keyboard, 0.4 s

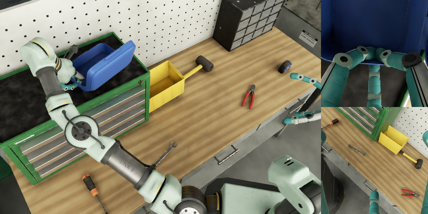R 429 651 495, -79 49 37, 50 17 85, 142, tips 0 -82 147, 71 41 147, -71 41 147. L -274 825 698, 26 91 32, 96 -23 -13, 0, tips 0 8 145, 6 0 145, -8 -5 146. Camera 2010, 4 81 58, 100 -5 0

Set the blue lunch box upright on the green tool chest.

L> f6 z29
